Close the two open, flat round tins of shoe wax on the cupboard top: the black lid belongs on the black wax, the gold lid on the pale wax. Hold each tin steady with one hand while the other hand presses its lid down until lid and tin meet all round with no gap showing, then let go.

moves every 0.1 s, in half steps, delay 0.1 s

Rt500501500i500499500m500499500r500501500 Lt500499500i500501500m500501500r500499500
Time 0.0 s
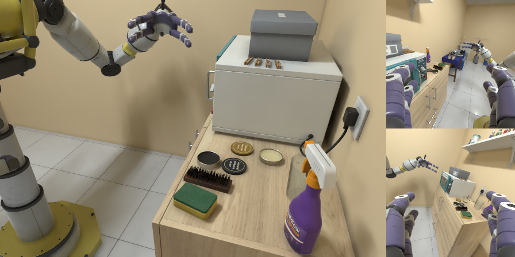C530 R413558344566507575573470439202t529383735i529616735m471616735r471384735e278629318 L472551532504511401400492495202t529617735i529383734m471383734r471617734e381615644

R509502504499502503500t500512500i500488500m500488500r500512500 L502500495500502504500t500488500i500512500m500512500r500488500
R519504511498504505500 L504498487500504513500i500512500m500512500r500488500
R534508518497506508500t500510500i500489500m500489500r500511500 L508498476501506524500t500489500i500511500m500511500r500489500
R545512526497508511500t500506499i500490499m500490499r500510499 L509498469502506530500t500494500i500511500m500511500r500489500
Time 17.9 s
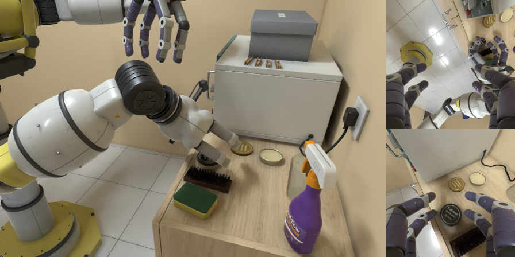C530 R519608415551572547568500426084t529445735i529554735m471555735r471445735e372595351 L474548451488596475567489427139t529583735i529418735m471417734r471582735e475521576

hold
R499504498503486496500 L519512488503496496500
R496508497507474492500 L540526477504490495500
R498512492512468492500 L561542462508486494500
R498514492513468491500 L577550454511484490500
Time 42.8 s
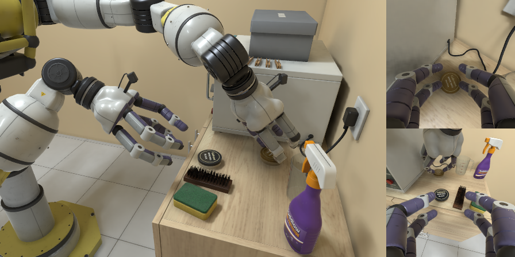C530 R490600406585551486490489401084t529445735i529555735m471554735r471445734e345625356 L569608417554582518532500405043t529534734i529466735m471462735r471538735e466527505

Lr500463485
L500500500m500537485r500462485
L501500502500500500500
Lm500538485r500461485
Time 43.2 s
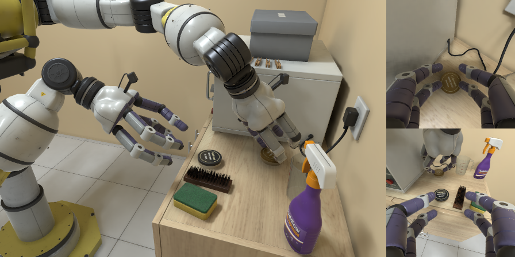C530 R490600406585551486490489401084t529445735i529555735m471554735r471445734e345625356 L569608417554582518532500405043t529534734i529466735m471462735r471538735e466527505

Lm500539484r500461484
Lr500460484
L497500499m500540484
L492498497r500459483
L487498496m500541483r500458483
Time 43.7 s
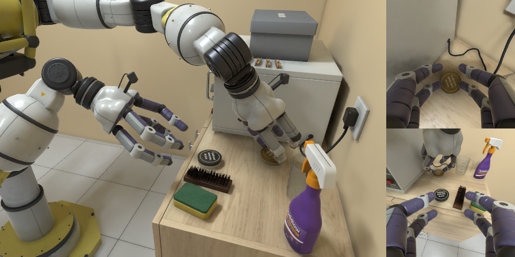C530 R490600406585551486490489401084t529445735i529555735m471554735r471445734e345625356 L569608418554582518532500405043t529534734i529466735m471462735r471538735e466527505

L477498494m500542483
L471500492m500542482r500457482
L474500493m500543482
L482500496r500456482
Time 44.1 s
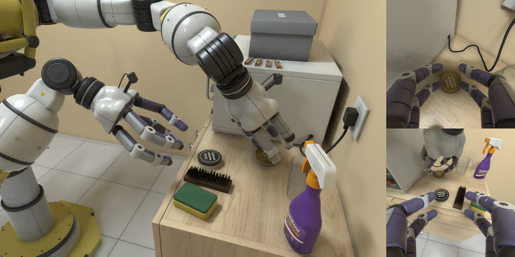C530 R490600406585551486490489401084t529445735i529555735m471554735r471445734e345625356 L564608416555582518532499405043t529534734i529466735m471462735r471538735e467526506

L490502498m500544481r500455481
Lt500503500i500497499m500542481r500457481
Li500497500
L500500500t500505500i500495500m500540482r500460482
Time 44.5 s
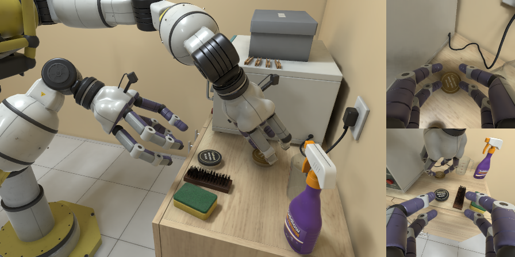C530 R490600406585551486490489401084t529445735i529555735m471554735r471445734e345625356 L562608416554582518532499405046t529536734i529464734m471462735r471538735e467526507

Lm500539482
Lm500539483r500461482
Lr500461483
Lt500505500i500494500m500533485r500467485
Lt500515500i500485500m500522488r500478488
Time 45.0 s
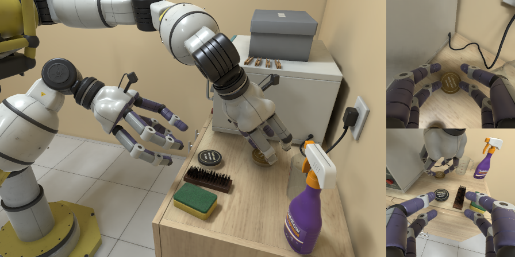C530 R490600406585551486490489401084t529445735i529555735m471554735r471445734e345625356 L562608416554582518532500405054t529540734i529460735m471461735r471538734e467526507

Lm500519489r500481489
Lm500517491r500484491
Lm500514494r500486494
Lm500512495r500489495
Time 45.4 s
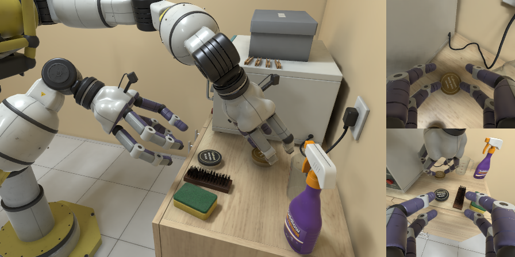C530 R490600406585551486490489401084t529445735i529555735m471554735r471445734e345625356 L562608416554582518532500405083t529555734i529446735m471460730r471540730e467526507

Lm500509497r500491497
Lm500506498r500494498
Lm500503500r500496500
Lm500500501r500499501
Lm500498502r500502502
Lm500495503r500505503
Lm500489503r500511503
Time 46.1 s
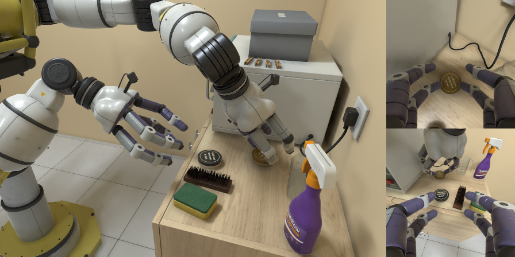C530 R490600406585551486490489401084t529445735i529555735m471554735r471445734e345625356 L562608416554582518532500405083t529555734i529446735m471459731r471541731e467526507

Lm500488502r500512502
Lm500490501r500510501
Lr500506501
hold
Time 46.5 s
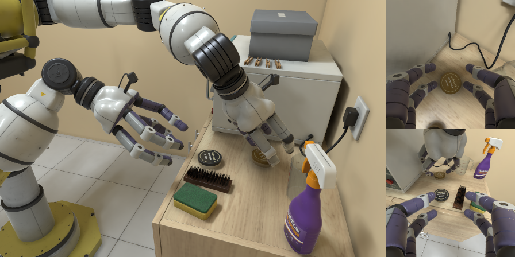C530 R490600406585551486490489401084t529445735i529555735m471554735r471445734e345625356 L562608416554582518532500405083t529555734i529446735m471447734r471553734e467526507

hold
L500482500
L496464497500502500500t500506500i500494500m500494500r500506500
L479448490496506506500t500518500i500482500m500482500r500518500
R500500504 L463446481494512514500t500527500i500472500m500473500r500527500
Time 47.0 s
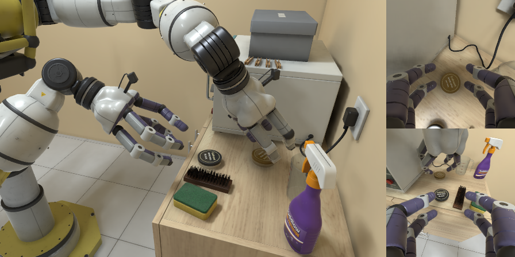C530 R490600406585551486490489401084t529445735i529555735m471554735r471445734e345625356 L561603415554582517531499405089t529558734i529443735m471443734r471557735e467524507

R508500520501500497500e507498510 L465444480491518518500
R521498536502502495500e516498523 L477446482489520523500m500487500
R551494539501504493500e530490536 L492446480489520526500
R579492531503504492500e541482540 L500448469489520526500
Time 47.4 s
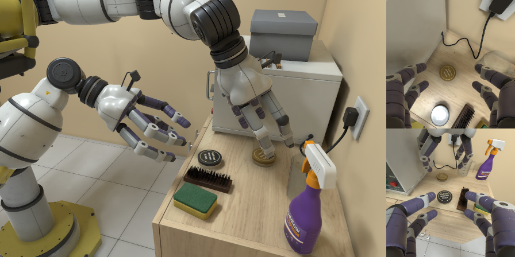C530 R493599411586549486489491401084t529445735i529555735m471554735r471445734e347625358 L554592411544589506519497402139t529582734i529418735m471418734r471582735e469518513

R595490519503502489500e543476536 L496458457488522524500
R598490511503502487500e537478528 L488474450489520522500
R600492503504502487500e535476525 L483482446488520520500
R598492499504502487500e533474521 L480490447489518517500
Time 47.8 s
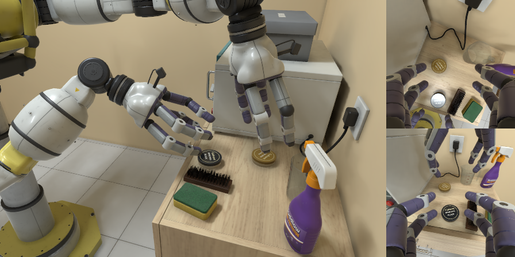C530 R513597415588544483485493401084t529445735i529555735m471554735r471445734e356620367 L552584401527596493504491400140t529583734i529417735m471418734r471582735e466515507

R597496497504502487500e532476522 L482494460491514514500
R597500497502502486500e532474522 L486498473495508507500
R598508495503502485500e531474525 L493498486496504502500
R599510496503500485500e530472527
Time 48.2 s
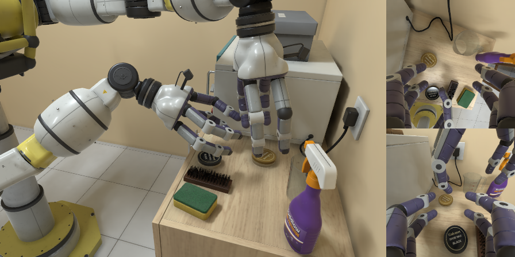C530 R534597414591538481481496402084t529445735i529555735m471554735r471445734e365614373 L548584393516598486496486401140t529583734i529417735m471418734r471582735e462516498

R589520499503500487500e528474528
R581526501502500490500e526476529
R560530503501500493500e519482524
R540526504
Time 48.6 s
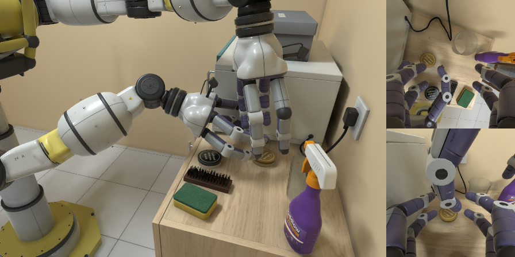C530 R553601414592533480479500402084t529445735i529555735m471554735r471445734e372607381 L548583393517597485496486401140t529583734i529417735m471418734r471582735e462516498

R515514503
hold
hold
hold
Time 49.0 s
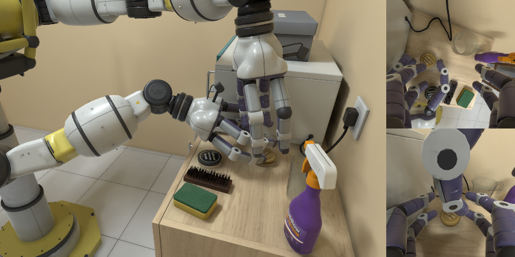C530 R556603415593531480479500402084t529445735i529555735m471554735r471445734e374605384 L548583393517597485496486401140t529583734i529417735m471418734r471582735e462516499

R508516498500498500500
R513532498
R513540495
R510534497
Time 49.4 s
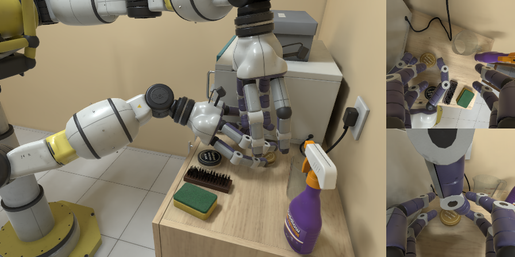C530 R558607415593532481480500402084t529445735i529555735m471554735r471445734e374605384 L548583393517597485496486401140t529583734i529417735m471418734r471582735e462516499

R508522498
R504514500
R502506499
hold
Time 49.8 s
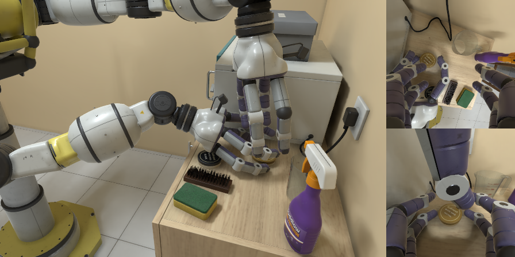C530 R559612414593531481480500402084t529445735i529555735m471554735r471445734e374605385 L548583393517597485496486401140t529583734i529417735m471418734r471582735e462516499

Rt500506500i500494500m500494500r500506500
Rt500512500i500488500m500488500r500512500
Rt500512500i500488500m500488500
Rt500502499i500497499m500497499r500502499
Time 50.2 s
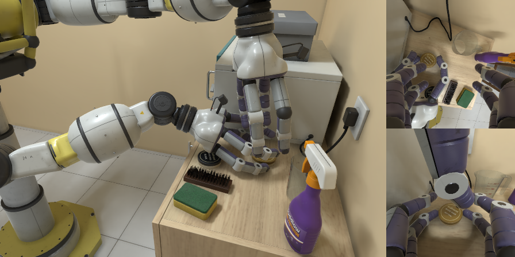C530 R559612414593531481480500402069t529453735i529548735m471548735r471452735e374606385 L548583393517597485496486401140t529583734i529417735m471418734r471582735e462516499

Rt500502499i500495498m500492498r500507498
Rt500506498i500489497m500485496r500515497
Rt500511497i500483496m500479495r500521496
hold
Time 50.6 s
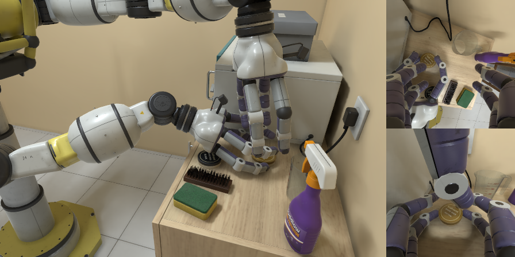C530 R559612414593531481480500402053t529459733i529538733m471547734r471452734e374605385 L548583393517597485496486401140t529583734i529417735m471418734r471582735e462516499

Ri500493498
hold
Ri500501500m500480495r500519496
Rm500481495r500518495
Rt500499501r500518496
Rm500482496
Rm500481496
Rm500482496
Ri500501501r500517496
Rt500499500i500502501m500483497
Rr500516497
Ri500502500m500484496
Ri500501500
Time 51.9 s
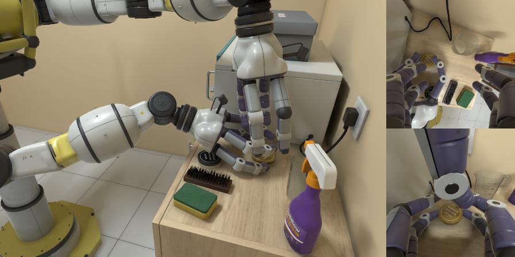C530 R559612414593531481480500402041t529464732i529531731m471547734r471453734e374605385 L548583393517597485496486401140t529583734i529417735m471418734r471582735e462516499

Rt500501500i500499500m500482496r500517496
Rt500502499i500498499m500481495r500519495
Ri500497499 L502504499
Ri500498499 L502530499
Ri500499500m500481496r500518496 L499558498501500502500
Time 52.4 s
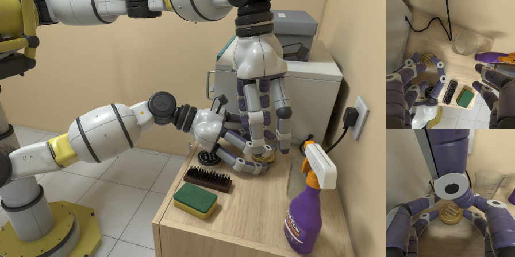C530 R559612414593531481480500402039t529465731i529529730m471547734r471453734e374605385 L548584393517597485496486401140t529583734i529417735m471418734r471582735e462517498

L499574498
R500500500 L501576497
Rt500499500i500501500 L500572500
Rm500482496 L500572500
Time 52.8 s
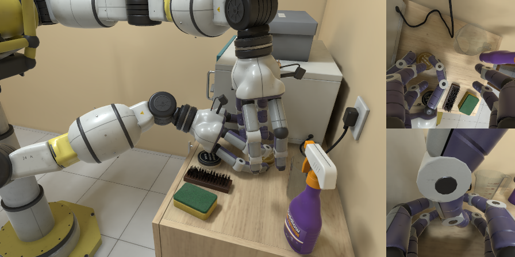C530 R559612414593531481480500402038t529466731i529529730m471547734r471453734e374606385 L548597393516598486496486401140t529583734i529417735m471418734r471582735e462523498

L500560500
Rt500501500i500499500m500481496r500519496 L500546500
Rm500480495 L500538500
L500538500
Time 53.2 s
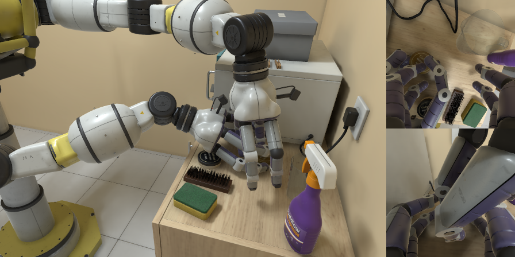C530 R559612414593531481480500402040t529465731i529530730m471547734r471453734e374606385 L548609393516598486496486401140t529583734i529417735m471418734r471582735e463529499

L500542500
Rm500481495 L500548500
Rt500499501i500501501m500482496r500518496 L499546498
L501544497i500496503
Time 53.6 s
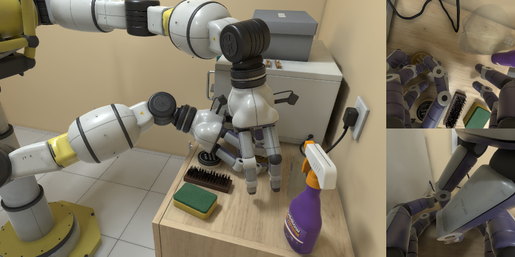C530 R559612414593531481480500402038t529466731i529529730m471547734r471453734e373606385 L548612393519598491496491400137t529583734i529420732m471418734r471582735e461530495

Rt500499500i500502500m500483496r500517496
Rt500499500i500502500m500484496r500516496 Li500495504
Rt500498500i500503500m500485497r500515497 L502534499
R500498500500500500500t500499500i500501500m500484496r500516496 L502504499i500494504
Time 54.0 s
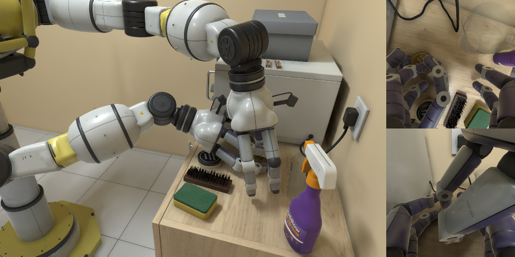C530 R559612414593531481480500402041t529465732i529530731m471547734r471452734e373606385 L548612393520598493496494400137t529583734i529420733m471418734r471582735e460530493

Ri500499500m500483496r500517496 L503472501i500493503
Rt500497501i500504501m500488497r500512497 L503448501
Rt500489502i500514503m500499499r500502499 L504430503i500499499
R500500500500500500500t500484502i500521503m500506500r500495500 L500428500i500503498
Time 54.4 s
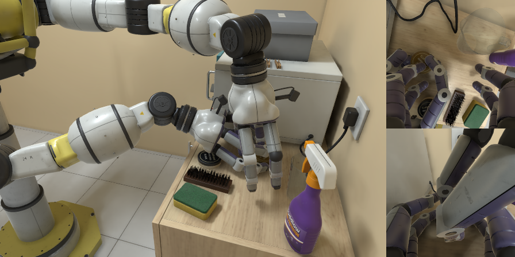C530 R559612414593531481480500402043t529463732i529532731m471547734r471452734e373606385 L548607393518598489496489401143t529583734i529414737m471418734r471582735e462527497

Rt500487502i500518503m500507501r500494501 L500434500
Ri500510501m500506501r500494501 L500434500i500502499
Rm500503500r500497500 L500434500
L500434500
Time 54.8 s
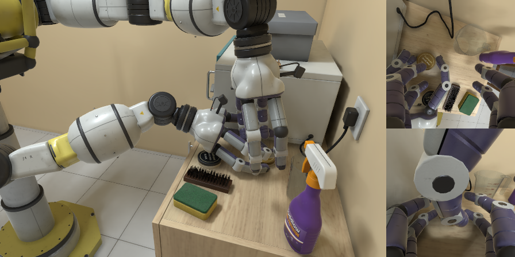C530 R559612414593531481480500402079t529447735i529552735m471553735r471447735e373606385 L548593393517598485496486401140t529583734i529417735m471418734r471582735e463521499

Rt500498500i500503500m500502500r500499500 L500440500
Re501496493 L500460500
Rt500498500i500502500m500501500 L499486498
Rr500499500
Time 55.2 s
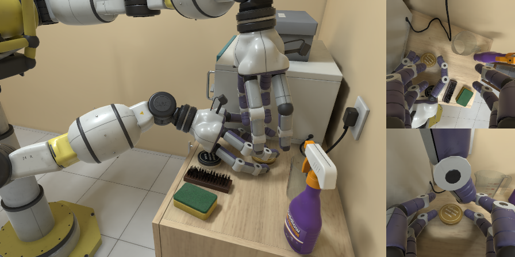C530 R559611414593531481480500402084t529445735i529555735m471555735r471445735e374605385 L548580393516598485496486401140t529583734i529417735m471418734r471582735e461514497

hold
hold
hold
hold
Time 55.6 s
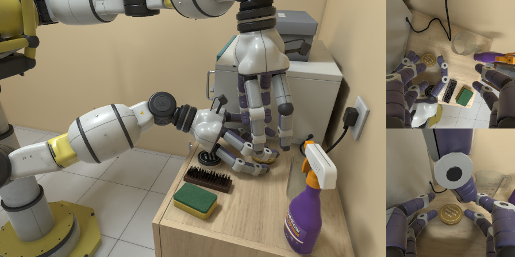C530 R559612414593531481480500402085t529445735i529555735m471555734r471445735e374605384 L548581393516598486496486401140t529583734i529417735m471418734r471582735e461514496

hold
R496488500 L500484500
R491476500 L500466500
R486460503 L500446500
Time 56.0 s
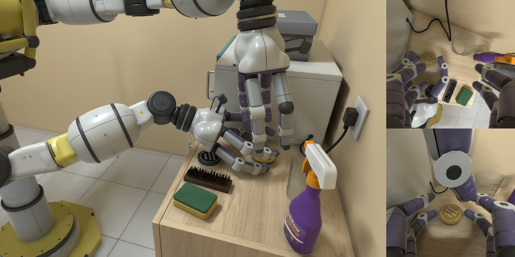C530 R559610414593531481480500402085t529445735i529555735m471555734r471445735e374605384 L548579393516598485496486401140t529583734i529417735m471418734r471582735e461514496

R479454504 L498444501499502498500t500494500i500505500m500506500r500494500
R457456500500496500500e484516468 L492468506500510496500t500488500i500511500m500512500r500488500
R436464494500494500500e467530449 L483504511498520492500i500511500m500512500
R419470492501492502500e456540441 L478524514496526488500t500493500i500511500m500512500r500488500
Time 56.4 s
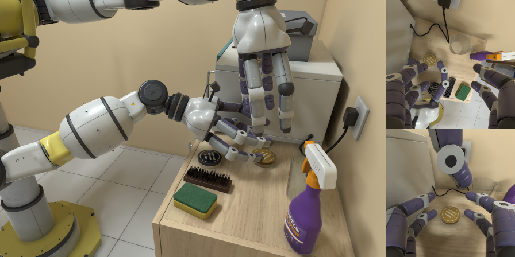C530 R552601415594531483482500402085t529445735i529555735m471555734r471445735e372607381 L547570394518597485491486401125t529574734i529424735m471425734r471575735e461509497

R414474495501492502500e454540445 L472526516495528489500t500496500i500512500m500512500r500488500
R409476493501492502500e449538445 L469524518495530491500t500496500i500512500m500512500r500488500
R408482491499492503500e449536448 L470522515495530491500t500491500i500512500m500512500r500488500e529532582
R405488490499492503500e446534447 L471524517495530491500t500488500i500512500m500512500r500488500
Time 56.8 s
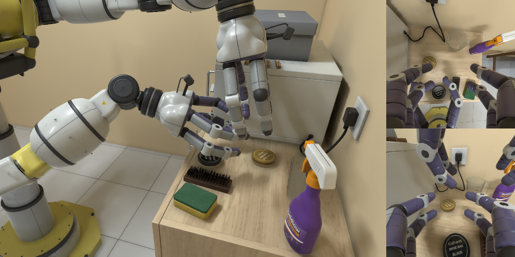C530 R533596413594532489488500401085t529445735i529555735m471555734r471445735e362615369 L542575396525594478470486406105t529568734i529438735m471439734r471561735e470513517

R404494493499492503500e444534448 L470524520495530494500t500488500i500512500m500512500r500488500
R404496493501492502500e440532450 L468524521495532494500t500488500i500512500m500510500r500495500
R404504493501490502500e437530451 L467524519496532493500t500488500i500505500m500505500r500495500
R406510492499492503500e435528452 L469524518495530491500t500499500
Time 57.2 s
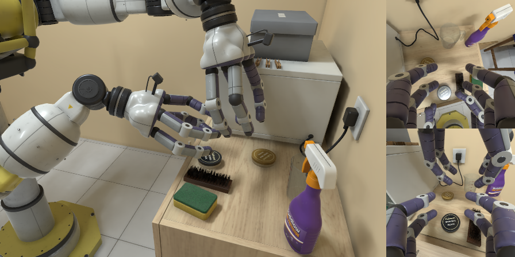C530 R513594412595532495495500400085t529445735i529555735m471555734r471445735e350623358 L535579400527591470449487415075t529553734i529451735m471452735r471550735e474519534

R403516491499492503500e432528451 L469524518495530491500t500493498i500513497m500513497r500485497
R409520493501492502500e432524456 L470524520495530491500t500498500i500503500m500502500r500498500
R415524492502492504500e432522459 L469528518495530491500t500490499i500512498m500510498r500490498
R431522493499494503500e444516466 L471528517495530491500t500499501i500495501m500494501r500505501
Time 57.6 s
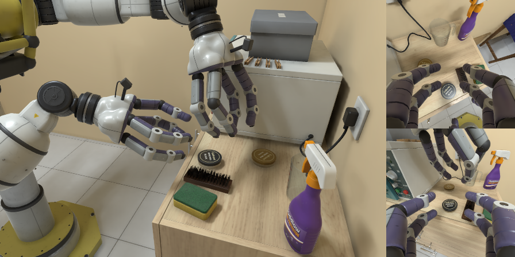C530 R493598411594533501501500400085t529445735i529555735m471555734r471445735e335628348 L529584403528588462431491428062t529546734i529459734m471459733r471542734e476523547

R451518496499494503500 L473528518497530490500
R472512498 L475532517497530490500t500503501
R491506500 L473534514495530491500m500497501
L476536515495528491500
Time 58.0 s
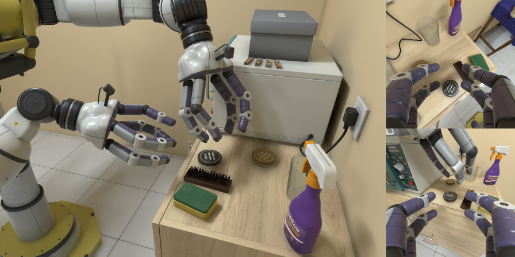C530 R484601410594534505505500400085t529445735i529555735m471555734r471445735e325631342 L523590406527584454417496444064t529545735i529455734m471455734r471545734e476529559

L479536515496526493500
L483538511497518495500
R500500500 L489536510499508498500
L492528506
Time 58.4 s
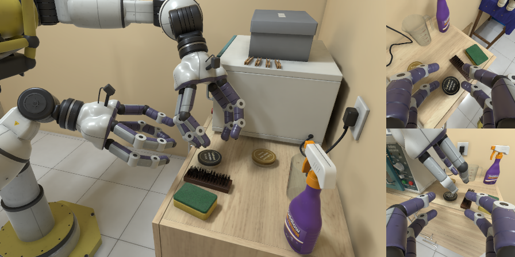C530 R484601410594534505505500400085t529445735i529555735m471555734r471445735e326631342 L519597408525582448409500458065t529545735i529455734m471454735r471545734e476534567

hold
hold
hold
L500512500t500503500i500497500m500498500r500503500
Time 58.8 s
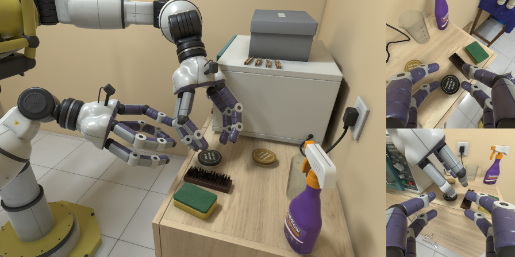C530 R484601411594534505505500400085t529445735i529555735m471555734r471445735e326631342 L519599409524582448409500458065t529545735i529455734m471454735r471545734e476536568

L499524503t500505500i500495500m500495500r500506500
L498534501i500495500
L502532499m500497500
L501526497
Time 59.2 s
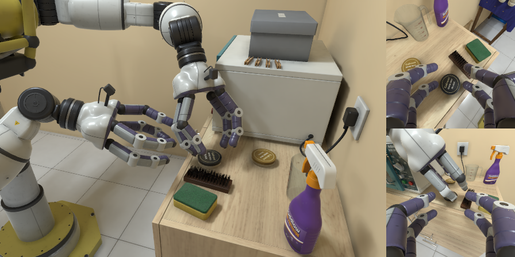C530 R484601411594534505505500400085t529445735i529555735m471555734r471445735e326631342 L518604409524582448409500458074t529550735i529450734m471450735r471550734e476538568

L502520499
L500512500
hold
hold
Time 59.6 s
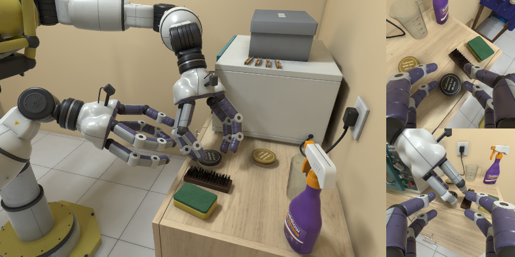C530 R484601411594534505505500400085t529445735i529555735m471555734r471445735e326631342 L519608409524582448409500458075t529550735i529450734m471449735r471551734e475540568

Lt500494500i500506500m500506500r500495500
Lt500488500i500512500m500512500r500489500
Lt500488500m500512500r500489500
Lt500495500i500511500m500511500r500489500
Lt500495500i500504500m500505500r500496500
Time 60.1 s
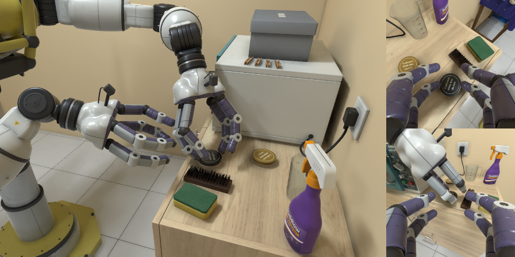C530 R484601411594534505505500400085t529445735i529555735m471555734r471445735e326631342 L519608409524582448409500458055t529540735i529459734m471459735r471542734e475540568

Li500504500m500504500r500496500
Lt500497499m500504498r500497499
Lt500497499i500505499m500507498r500494499
Lt500498499r500493498
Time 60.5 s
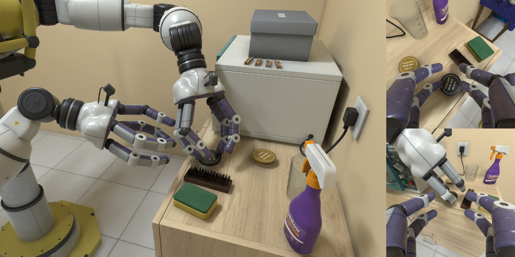C530 R484601411594534505505500400085t529445735i529555735m471555734r471445735e326631342 L519608409524582448409500458044t529535734i529465734m471462735r471540735e475540568

hold
Li500501499
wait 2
L500496500
L500492500
L500484500
L500482500
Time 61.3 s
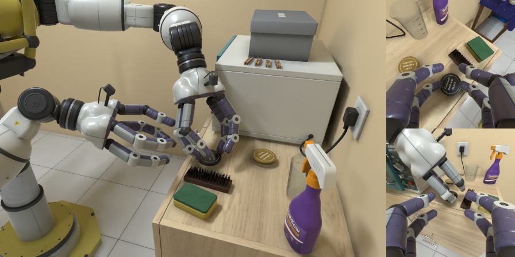C530 R484601410594534505505500400085t529445735i529555735m471555734r471445735e326631342 L519607409524582448409500458039t529533734i529468733m471462735r471539735e475540568

L502486499
L502494499500502500500
hold
L500500500
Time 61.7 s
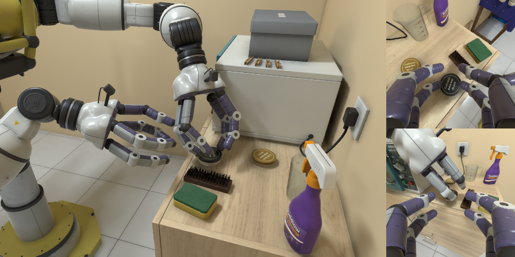C530 R484601410594534505505500400085t529445735i529555735m471555734r471445735e326631342 L519605409524582448409500458039t529533734i529468733m471462735r471539735e475539568

hold
R495500494501496497500 L500504500t500497499i500504499m500511497r500490497
R485502480502490490500 L500510500t500494498i500508498m500516496r500485496
R477502469503484485500 L498516501t500494498i500508498m500516495
